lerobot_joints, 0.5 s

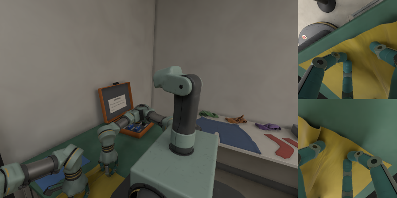R joints 88 29 -97 117 -125 101 57, 409 -94 18, -3 0 -100, -100 0 3, 32, tips 0 -53 147, 8 4 147, -8 5 146. L joints 96 28 -107 118 -118 89 64, 408 94 17, -1 0 -100, 100 0 -1, 33, tips 0 54 147, 8 -5 147, -9 -5 146. Torso joints 330. Base. Camera -47 337 622, 46 -84 -28, -87 -48 4
{"right_j1.pos": 88.4, "right_j2.pos": 29.0, "right_j3.pos": -97.3, "right_j4.pos": 117.2, "right_j5.pos": -124.6, "right_j6.pos": 100.8, "right_j7.pos": 56.9, "right_grip.pos": 23, "right_thumb_x.pos": 0.0, "right_thumb_y.pos": -53.4, "right_thumb_z.pos": 146.5, "right_index_x.pos": 7.9, "right_index_y.pos": 4.4, "right_index_z.pos": 146.9, "right_middle_x.pos": -8.5, "right_middle_y.pos": 4.9, "right_middle_z.pos": 146.5, "left_j1.pos": 96.1, "left_j2.pos": 27.9, "left_j3.pos": -107.5, "left_j4.pos": 118.4, "left_j5.pos": -117.6, "left_j6.pos": 88.8, "left_j7.pos": 63.9, "left_grip.pos": 23, "left_thumb_x.pos": 0.0, "left_thumb_y.pos": 53.9, "left_thumb_z.pos": 146.7, "left_index_x.pos": 7.9, "left_index_y.pos": -4.6, "left_index_z.pos": 146.6, "left_middle_x.pos": -8.7, "left_middle_y.pos": -4.5, "left_middle_z.pos": 146.4, "t1.pos": 329.6, "forward.pos": 0.0, "left.pos": 0.0, "turn_left.pos": 0.0}

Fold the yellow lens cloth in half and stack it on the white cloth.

{"right_j1.pos": 88.8, "right_j2.pos": 29.0, "right_j3.pos": -97.0, "right_j4.pos": 117.3, "right_j5.pos": -124.2, "right_j6.pos": 101.1, "right_j7.pos": 56.8, "right_grip.pos": 23, "right_thumb_x.pos": 0.0, "right_thumb_y.pos": -53.7, "right_thumb_z.pos": 146.5, "right_index_x.pos": 8.2, "right_index_y.pos": 4.5, "right_index_z.pos": 147.1, "right_middle_x.pos": -8.6, "right_middle_y.pos": 4.8, "right_middle_z.pos": 146.4, "left_j1.pos": 96.6, "left_j2.pos": 28.0, "left_j3.pos": -107.2, "left_j4.pos": 118.6, "left_j5.pos": -117.3, "left_j6.pos": 89.1, "left_j7.pos": 63.8, "left_grip.pos": 20, "left_thumb_x.pos": 0.0, "left_thumb_y.pos": 43.0, "left_thumb_z.pos": 146.7, "left_index_x.pos": 8.6, "left_index_y.pos": -5.1, "left_index_z.pos": 146.7, "left_middle_x.pos": -8.8, "left_middle_y.pos": -4.6, "left_middle_z.pos": 146.5, "t1.pos": 329.7, "forward.pos": 0.1, "left.pos": -0.2, "turn_left.pos": 0.0}
